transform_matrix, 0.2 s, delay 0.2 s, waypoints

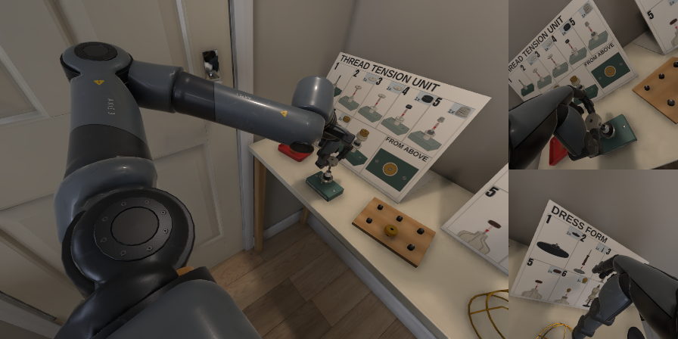R 592 -162 227, 0 0 -100, 88 -48 0, 96, tips 17 -13 122, 29 106 123, 6 107 125, -18 107 121. L 547 262 94, -1 -1 -100, -100 4 1, 14, tips 17 -26 108, 26 -67 108, 6 -45 64, -13 -42 57. Camera 105 63 471, 49 55 -67, 75 -66 0
right matrix: 0.483 0.876 0.002 0.592 0.876 -0.483 0.004 -0.162 0.005 -0.001 -1.000 0.227; gripper: 0.096; thumb: 0.017 -0.013 0.122; index: 0.029 0.106 0.123; middle: 0.006 0.107 0.125; ring: -0.018 0.107 0.121
left matrix: -0.036 -0.999 -0.009 0.547 -0.999 0.036 -0.007 0.262 0.008 0.009 -1.000 0.094; gripper: 0.014; thumb: 0.017 -0.026 0.108; index: 0.026 -0.067 0.108; middle: 0.006 -0.045 0.064; ring: -0.013 -0.042 0.057

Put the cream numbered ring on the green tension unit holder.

right matrix: 0.475 0.880 0.001 0.592 0.880 -0.475 0.005 -0.163 0.005 -0.001 -1.000 0.227
left matrix: -0.042 -0.999 -0.011 0.547 -0.999 0.042 -0.005 0.261 0.006 0.011 -1.000 0.084; gripper: 0.000; thumb: 0.018 -0.032 0.106; index: 0.026 -0.062 0.106; ring: -0.013 -0.041 0.058
